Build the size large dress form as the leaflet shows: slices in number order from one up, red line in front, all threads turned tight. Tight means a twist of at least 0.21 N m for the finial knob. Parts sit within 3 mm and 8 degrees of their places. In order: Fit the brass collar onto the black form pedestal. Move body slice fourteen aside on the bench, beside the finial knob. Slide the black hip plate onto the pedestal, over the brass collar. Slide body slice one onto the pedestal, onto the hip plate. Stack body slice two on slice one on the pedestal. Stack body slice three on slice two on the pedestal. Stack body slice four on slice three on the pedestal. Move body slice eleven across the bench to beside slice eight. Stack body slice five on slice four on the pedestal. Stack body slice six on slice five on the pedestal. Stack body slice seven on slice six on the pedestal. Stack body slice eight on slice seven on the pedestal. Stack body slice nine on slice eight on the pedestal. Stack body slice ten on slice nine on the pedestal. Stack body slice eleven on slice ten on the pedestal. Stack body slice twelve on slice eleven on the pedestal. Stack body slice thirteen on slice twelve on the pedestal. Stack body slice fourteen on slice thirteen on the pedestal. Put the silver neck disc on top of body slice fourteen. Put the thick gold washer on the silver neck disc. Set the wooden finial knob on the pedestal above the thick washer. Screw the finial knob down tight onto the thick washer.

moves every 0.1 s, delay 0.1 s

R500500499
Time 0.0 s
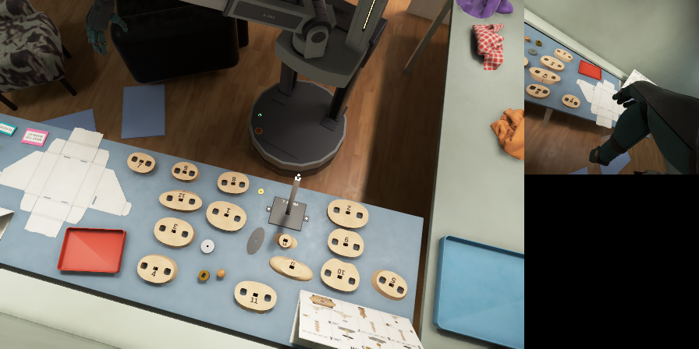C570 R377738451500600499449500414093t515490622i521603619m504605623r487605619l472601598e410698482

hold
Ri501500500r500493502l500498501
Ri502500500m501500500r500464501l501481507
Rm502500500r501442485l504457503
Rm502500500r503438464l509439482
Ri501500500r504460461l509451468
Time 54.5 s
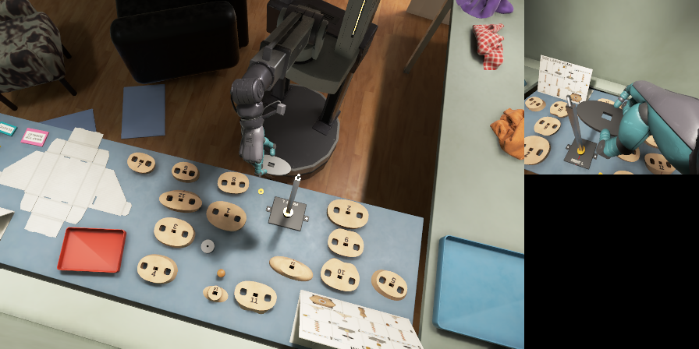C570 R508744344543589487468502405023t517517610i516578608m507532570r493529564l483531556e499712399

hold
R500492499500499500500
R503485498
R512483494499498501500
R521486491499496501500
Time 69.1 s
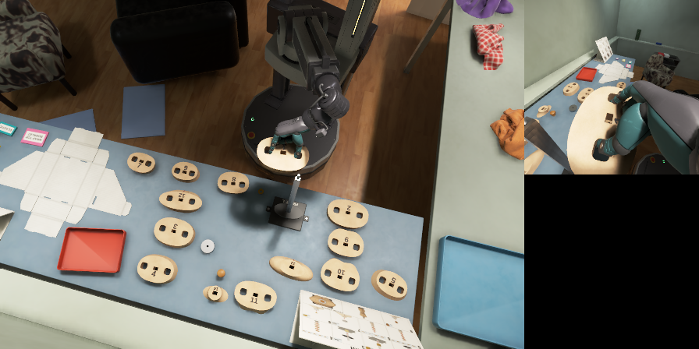C570 R521759361487586451403500525037t513507623i519585623m507532570r492528565l483531557e551727404

R528472489500499499500t505543488i502460494
R515476488t500542488i502461494
R505481491
R500489495t499547485i505456492
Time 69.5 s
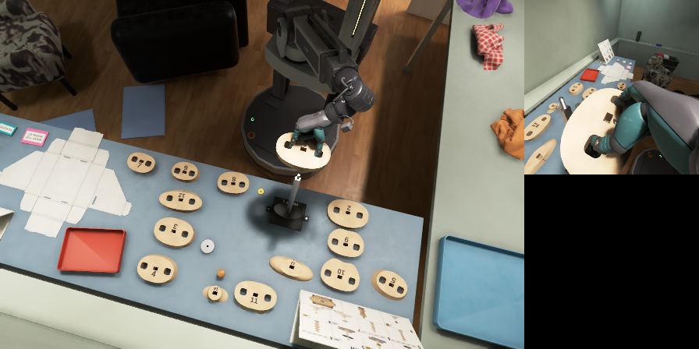C570 R534747358488586451403500524038t521506623i514585623m507532570r492528565l483531557e561717401

R499495498
Ri507455492
hold
R498500499t499547484i507454491
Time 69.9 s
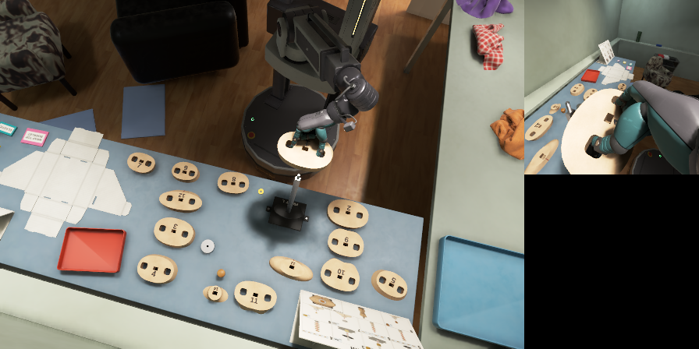C570 R534744357488586451403500524037t520507623i513585622m507532570r492528565l483531557e562714399

Rt500548484i504453490
Rt503549483i502451489
Rt506550483
R498498500t505548484i507453491
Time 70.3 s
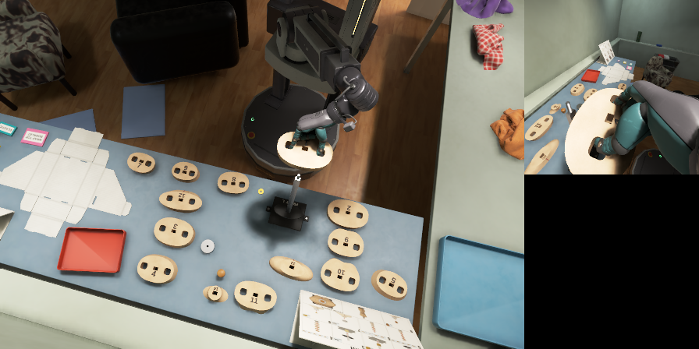C570 R534744357488586451403500524037t515507623i513586622m507532570r492528565l483531557e562714399

R498492500t503546485i507454492
R498485499501500500500t502545486i507456492
R498477496
R497474491501499500500
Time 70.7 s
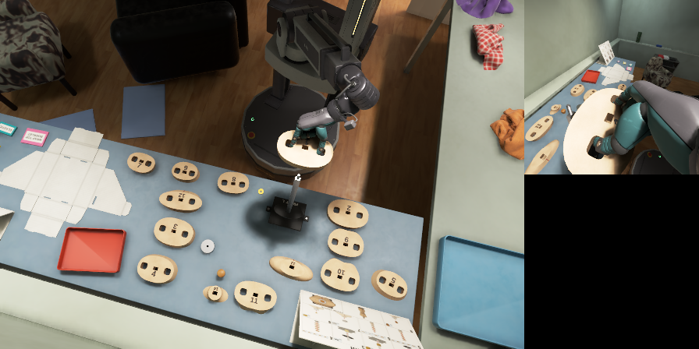C570 R534741357488587452403500524037t517507623i516586623m507532570r492528565l483531557e562711399

R494481482
R491490473501500500500t504544487i501457492
R490496467
R491499468t505543487i500458493
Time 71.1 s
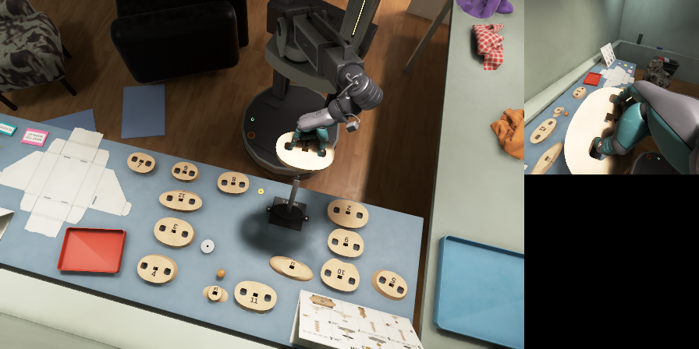C570 R533733350488587453403499523037t515507623i519586623m507532570r492528565l483531557e561703391

R492502472
R493504477t505543487
R495505486500499500500t504545486i505456492
R497507495
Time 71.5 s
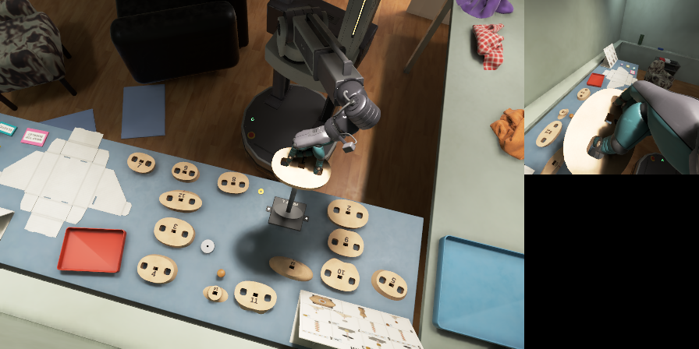C570 R530734337488588453403499524037t518507623i514586622m507532570r492528565l483531557e559703379

R498510500
R498513500
R499515500t502544487i503458493
R499516500
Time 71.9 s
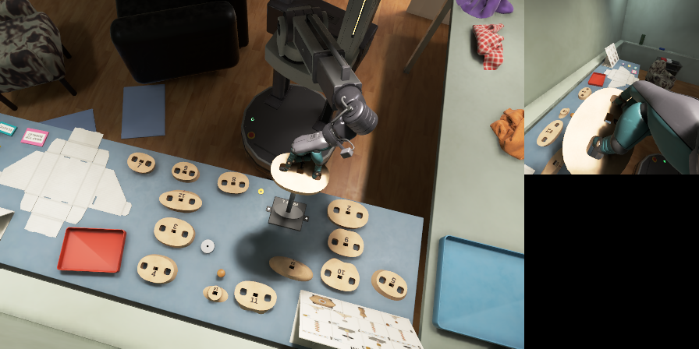C570 R529738336488588453403499523037t518507623i516585623m507532570r492528565l483531557e558707378

R498511500t501543487i503459493
R498505500
hold
hold
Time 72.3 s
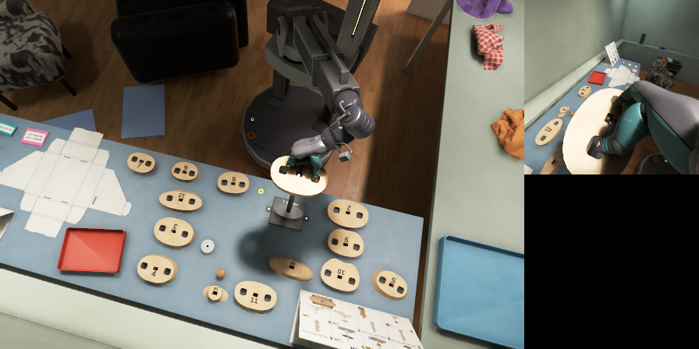C570 R529743336488588453403499523037t518507623i514586623m507532570r492528565l483531557e558711379

hold
R499501499500499499500
R499503498500498499500
R498505499
R498506500
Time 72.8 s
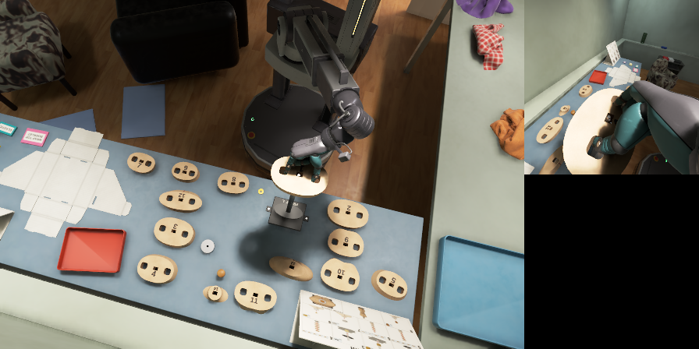C570 R530744336490588453402500521037t518507623i514586622m507532570r492528565l483531557e558712379

R498504500t500543487
R498504499
hold
Rt498542488
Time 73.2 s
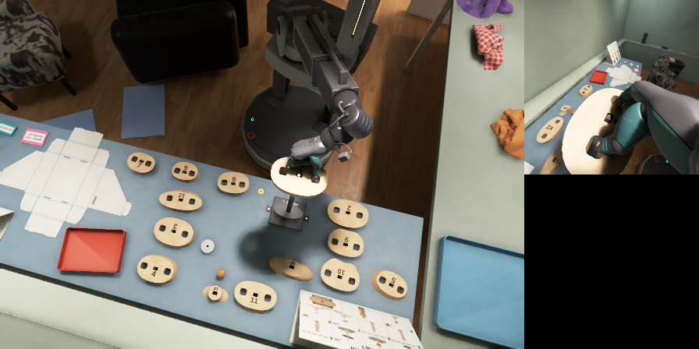C570 R530744336490588453402500521037t519507623i514585623m507532570r492528565l483531557e558712379

hold
R498502499
R498499499
R498497499
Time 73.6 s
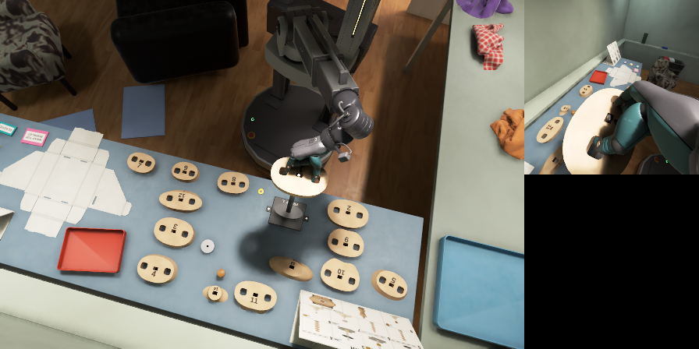C570 R530744336490588453402500521037t517507623i514585623m507532570r492528565l483531557e558712379

R498495500
R499495500
R499496500
hold
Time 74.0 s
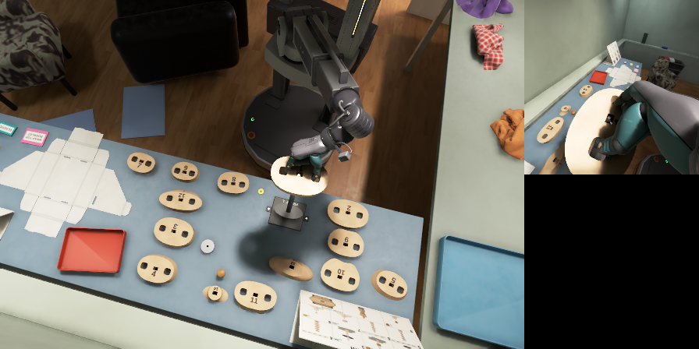C570 R530743335490588453402500521037t514507623i514585623m507532570r492528565l483531557e558711379

hold
hold
R497503500
R496507500
R497508499
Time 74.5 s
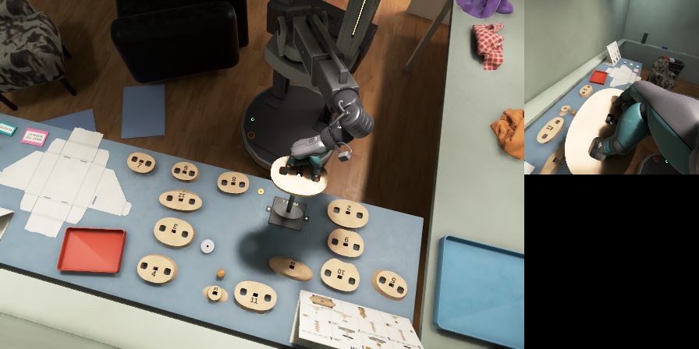C570 R529743336490588453402500521037t514507623i514585623m507532570r492528565l483531557e557711379

R498506499
R498506499
hold
Rt501543487i505458493
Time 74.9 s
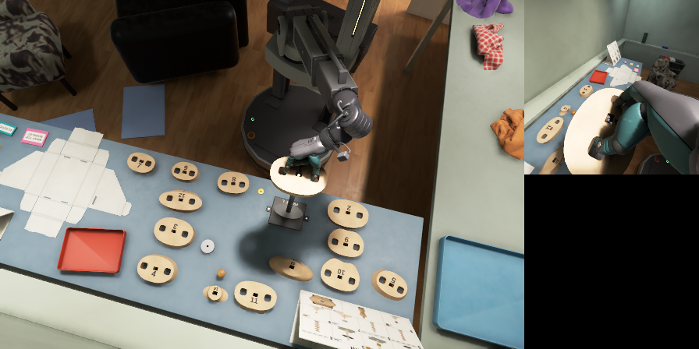C570 R529744336490587453402500521037t516507623i514585623m507532570r492528565l483531557e557712379

hold
hold
R498503498t501544486i504457492
R498500498
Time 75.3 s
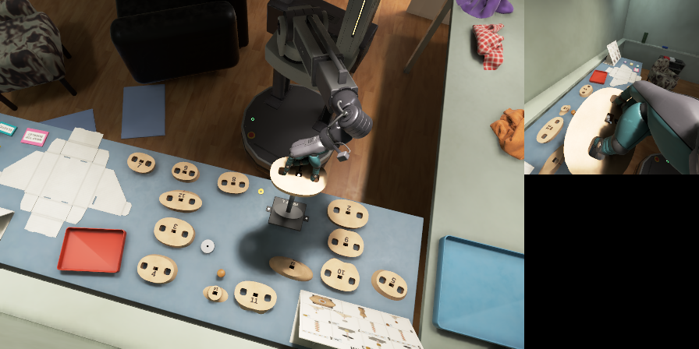C570 R529744336490588453402500521037t516507623i517585623m507532570r492528565l483531557e557712379

R498498498
R498494500t505544487i499457492
R498494500
Rt510544487
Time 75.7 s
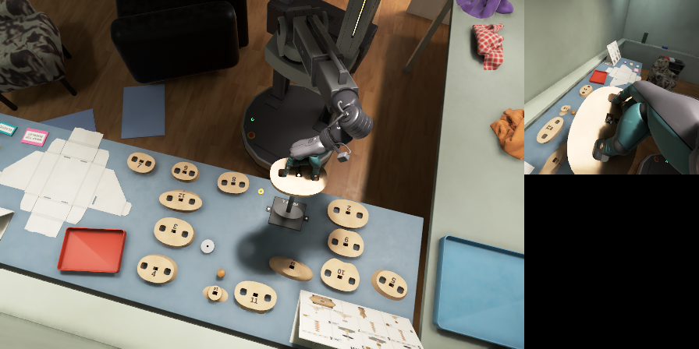C570 R529743335490588453402500521037t511507623i520585623m507532570r492528565l483531557e557711379

hold
R498499500
R498499500
hold
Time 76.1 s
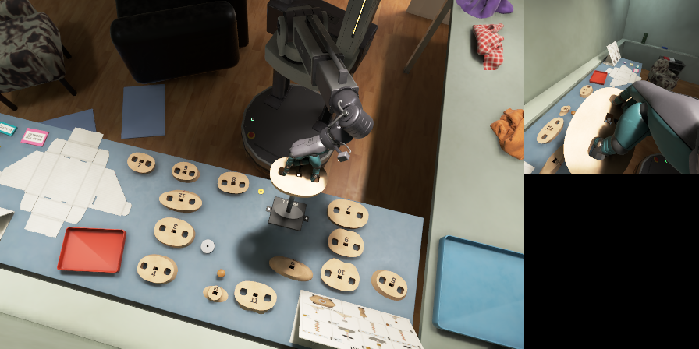C570 R529743335490588453402500521037t516507623i518585623m507532570r492528565l483531557e557711379

hold
R499500500500502499500
R499501500500504499500
R499502500500504498500
R498502500499504498500t506545486
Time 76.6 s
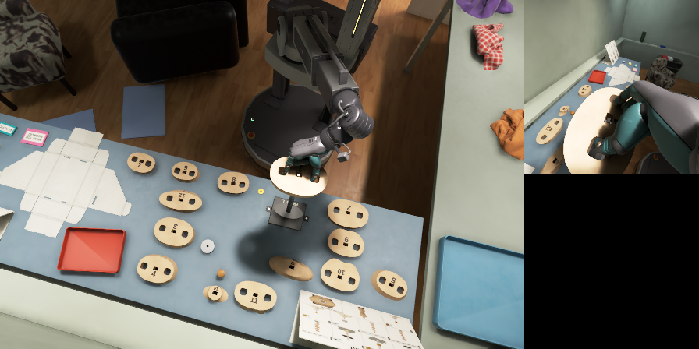C570 R529743335489588453403501524037t516507623i518585623m507532570r492528565l483531557e557711378

R498503500499503499500
R498505500500502499500
R499506500
R499506500
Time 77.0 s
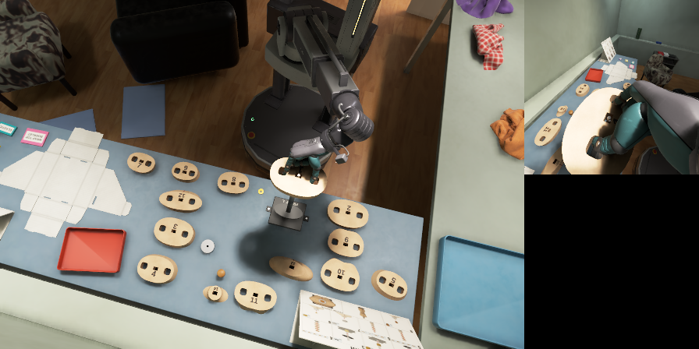C570 R529744335489588453404503528038t520506623i517585623m507532570r492528565l483531557e557712377

R499506499t501544487
hold
hold
R499505499501499500500t498542489i500460494
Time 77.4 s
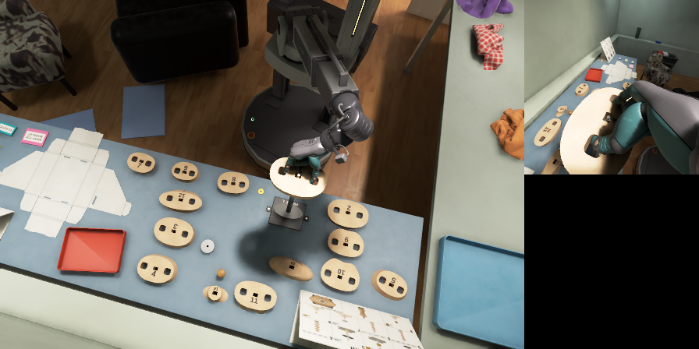C570 R529745336489587453404503528038t522507623i518585623m507532570r492528565l483531557e557712377

R499503499501498500500t498540489i500462494
R499502500501497500500t497538490i501464495
R498499500500497501500
R499496501500497501500t499537491i505465497
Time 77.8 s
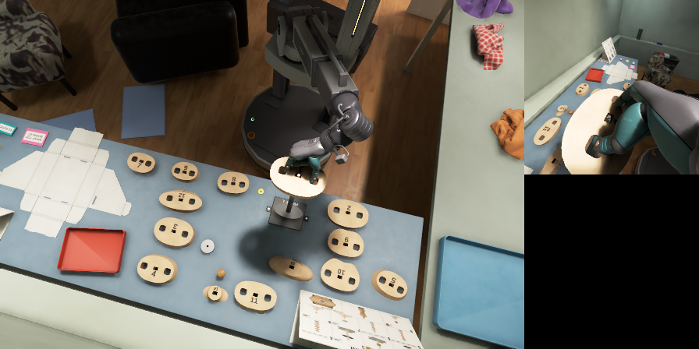C570 R529745336489588454403502526037t520507623i513585622m507532570r492528565l483531557e557712378

R498496501501498501500t499536491i504466496
R498497501
R498498500500499500500i504465497
Rt499535492
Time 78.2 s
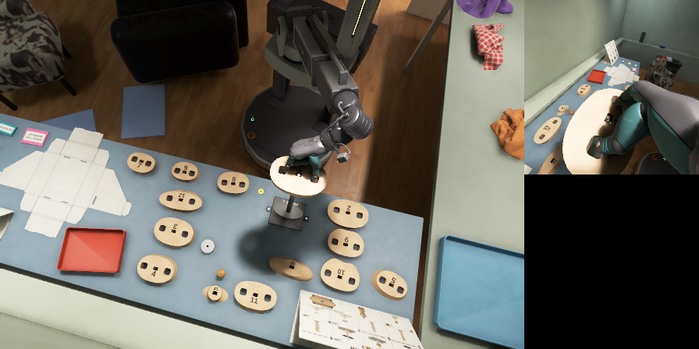C570 R529744336489588454403500523038t518507623i514586622m507532570r492528565l483531557e557711379

hold
hold
hold
R499500499500499501500
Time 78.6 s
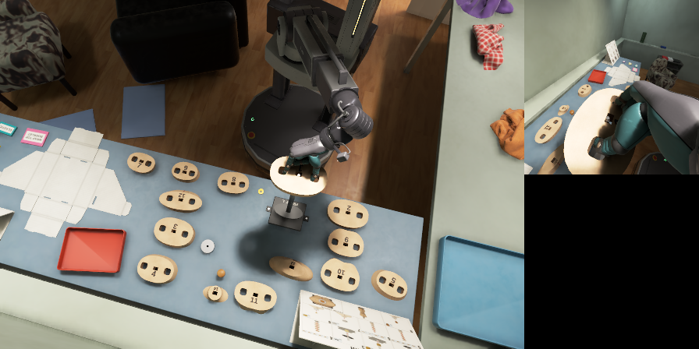C570 R529744336490588454403500522038t516506623i515586623m507532570r492528565l483531557e557711379

R498500499501498501500
R498500499501498501500
R498500499500498501500
R499502499
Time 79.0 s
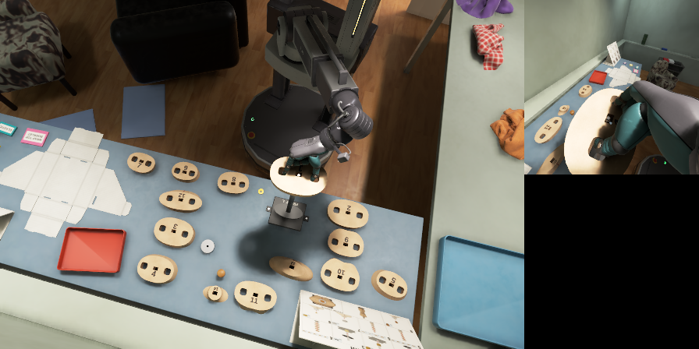C570 R529744336489588454402499520038t515506623i515586623m507532570r492528565l483531557e557712379

R499504499
R498506499
R498507499
R498507498
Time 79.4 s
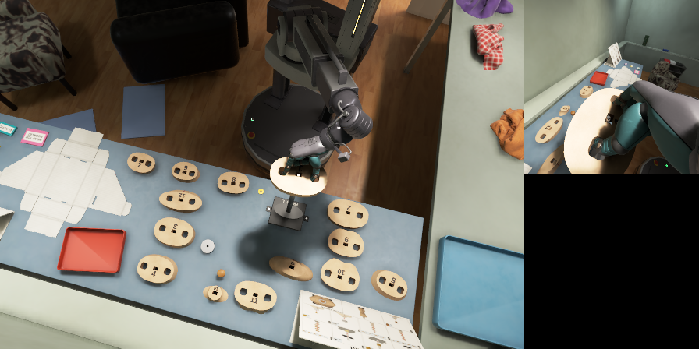C570 R529744336489588454402498519038t516506623i515586623m507532570r492528565l483531557e557713379

hold
hold
R498504497
R498502497
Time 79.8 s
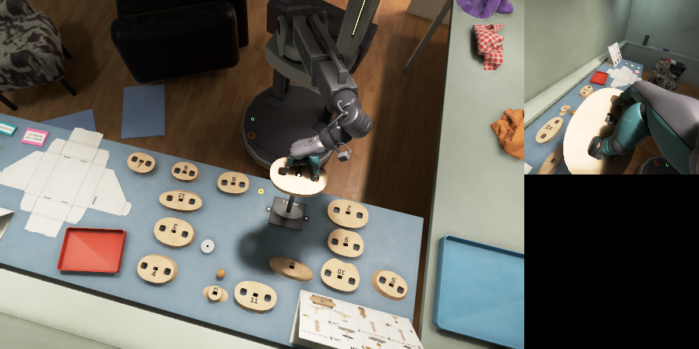C570 R529744336490588453402498519038t517506623i515586623m507532570r492528565l483531557e557713380

R498500498501500500500
R499494500
hold
R498497500
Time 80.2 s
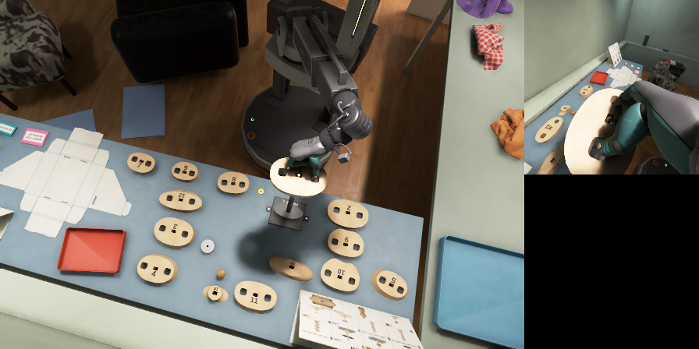C570 R529744335490588454402498519038t515506623i515586623m507532570r492528565l483531557e557712379

R498498500
hold
hold
Rt503535492i502467497
hold
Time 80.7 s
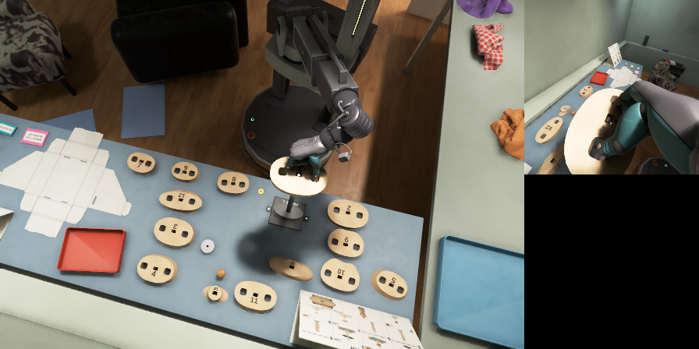C570 R529743335489588454402498519038t515506623i515586623m507532570r492528565l483531557e557711379

hold
R498500500499501500500
hold
R498500499499501499500
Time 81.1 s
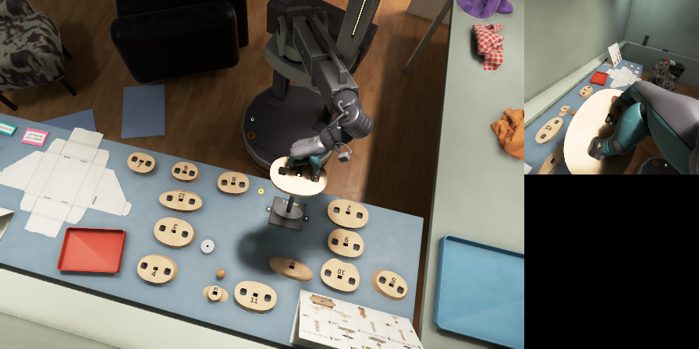C570 R529743335489588454402498520038t516506623i514586622m507532570r492528565l483531557e557711379

R498500499499501499500
R498500500499501500500
R499501500
R499503500
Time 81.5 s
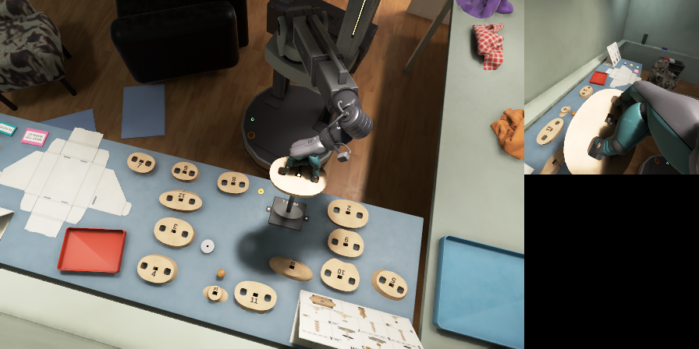C570 R529743335489587453402499521038t516506623i514586622m507532570r492528565l483531557e557712379

R499505500
R498505500
R498504500
R498504500
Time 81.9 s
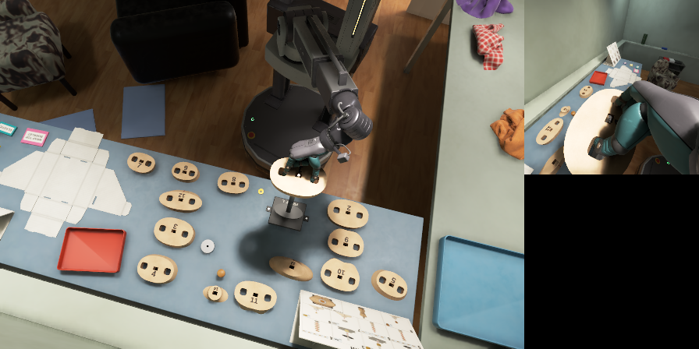C570 R529745335489587452402499521038t516506623i514586622m507532570r492528565l483531557e557713379

Rt500535492i504467497
hold
hold
R498509500
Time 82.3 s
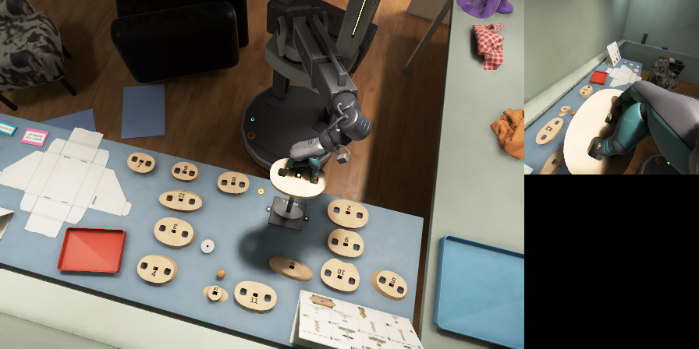C570 R529746335489587452402499521038t516506623i514585623m507532570r492528565l483531557e557714379

R498519500
R498533500
R499544500
R499551500
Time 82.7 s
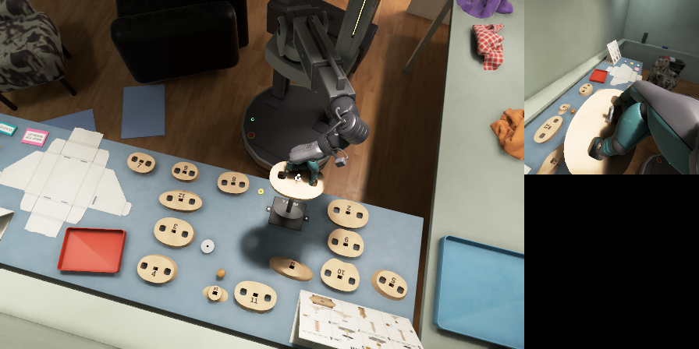C570 R529754335489587453402499521038t516506623i514585623m507532570r492528565l483531557e557721380

R498554500
R498556500
R498555500
R499555500
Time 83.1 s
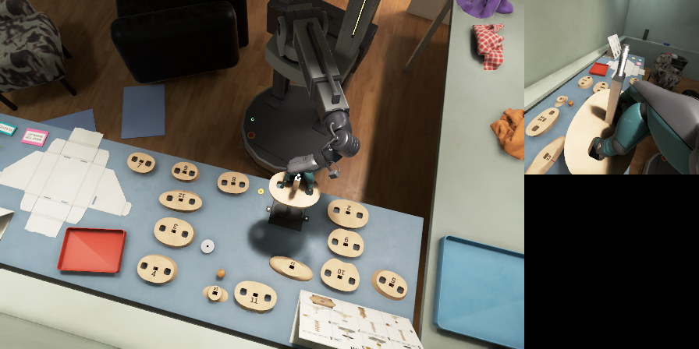C570 R529778335488587452402499521038t515506623i514585623m507532570r492528565l483531557e557741381

R499555500
R499555500
R498556500
R498555500
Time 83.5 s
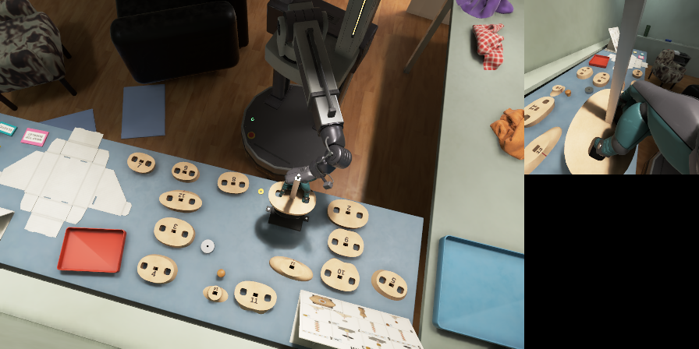C570 R529802335488587452402499521038t515506623i514586623m507532570r492528565l483531557e557761381

R499555500
R499555500
R499551500500499499500
R499544500
